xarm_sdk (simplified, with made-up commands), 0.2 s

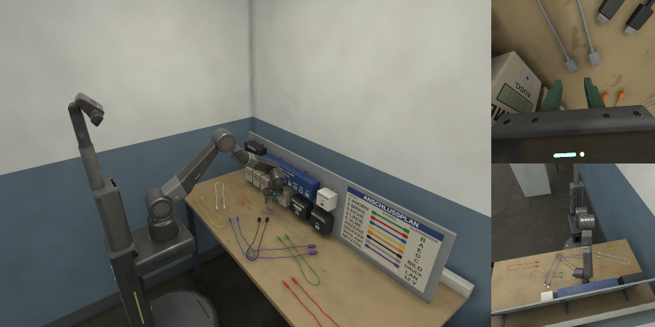R 682 -83 65, 9 37 -93, -97 24 0, 35. Base. Camera -244 -1195 1053, 50 74 -45, 82 -57 -3
arm.set_servo_cartesian([682.4, -82.9, 65.3, 179.9, 22.1, -104.1])
arm.set_gripper_position(274)
base.move(0.0, 0.0, 0.0)

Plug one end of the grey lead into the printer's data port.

arm.set_servo_cartesian([684.1, -84.5, 42.4, 179.9, 22.1, -104.1])
